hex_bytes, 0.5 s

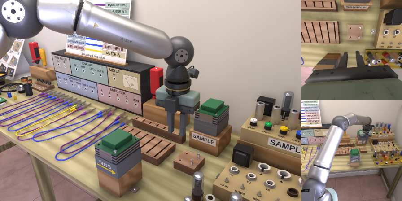R 62 381 631, 0 100 1, 86 1 -52, 25. Camera 539, -1 41 91, 100 3 0

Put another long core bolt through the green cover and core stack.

9259B1C0C7FE7E0938C6D
